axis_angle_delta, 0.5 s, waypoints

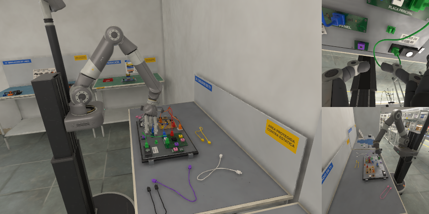R 414 -6 133, -34 -11 -94, 14 -99 7, 25, tips 0 -25 158, 30 124 157, 0 23 160, -30 125 157. Base. Camera 302 -1188 739, 18 92 -36, 98 -21 -6

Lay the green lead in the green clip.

position: 0.0 0.1 -5.9; rotation: 0.01 -0.07 1.00 4.7; gripper: 2.5; thumb: 0.0 0.0 0.0; index: 0.0 0.0 0.0; middle: 0.0 0.0 0.0
base: 0.0 0.0 0.0
